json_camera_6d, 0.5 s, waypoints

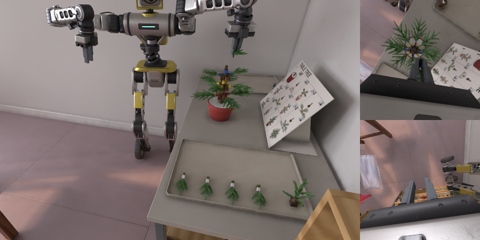R -446 -297 1010, -17 80 57, 17 -55 82, 25. L 240 -300 903, -4 70 71, 98 -10 16, 8. Base. Camera 1376, 1 -83 -56
{"right": {"position": [-0.446, -0.297, 1.010], "rotation": [-0.971, -0.236, 0.039, 0.167, -0.551, 0.818], "gripper": 0.025}, "left": {"position": [0.240, -0.300, 0.903], "rotation": [-0.181, -0.704, 0.687, 0.983, -0.098, 0.158], "gripper": 0.008}, "base": [0.000, 0.000, 0.000]}

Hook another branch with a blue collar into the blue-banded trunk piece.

{"right": {"position": [-0.446, -0.297, 1.010], "rotation": [-0.971, -0.234, 0.040, 0.166, -0.552, 0.817], "gripper": 0.025}, "left": {"position": [0.218, -0.234, 0.923], "rotation": [-0.192, -0.689, 0.699, 0.980, -0.099, 0.172], "gripper": 0.000}, "base": [0.000, 0.000, 0.000]}
